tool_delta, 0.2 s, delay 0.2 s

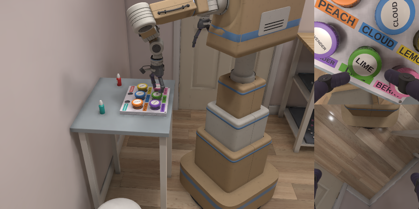R 269 621 1646, 1 100 -2, -84 0 -54, 126, tips 0 -74 146, 0 74 147. L -12 709 1227, 0 100 1, -43 -1 90, 45, tips 0 32 134, 0 -29 132. Base. Camera 1559, -1 54 84, 100 2 0

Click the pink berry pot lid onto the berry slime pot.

R500500500i500500500 L487523496500500500477t500493496i500518498
